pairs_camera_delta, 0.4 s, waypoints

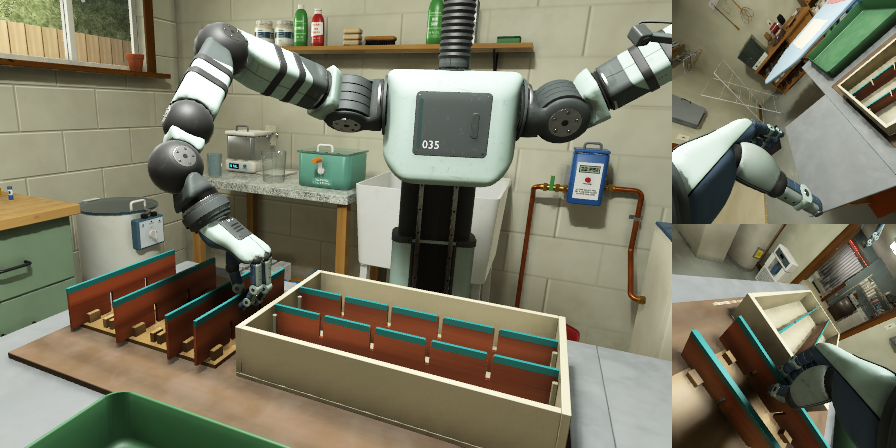R -122 102 651, -4 97 26, 96 11 -26, 1, tips 13 32 104, 17 47 105, 3 45 105, -11 42 102. L 455 -105 555, -3 97 25, 16 -24 96, 81, tips 13 10 103, 18 -89 104, 3 -89 105, -11 -90 102. Base. Camera 334, 3 -97 -25

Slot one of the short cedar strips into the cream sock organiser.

R: position x=+1 y=-39 z=-9 grip=-1 thumb thumb_x=+0 thumb_y=+5 thumb_z=-2 index index_x=+0 index_y=-3 index_z=-1 middle middle_x=+0 middle_y=+0 middle_z=+0 ring ring_x=+0 ring_y=-2 ring_z=-1 | L: position x=+0 y=+0 z=+0
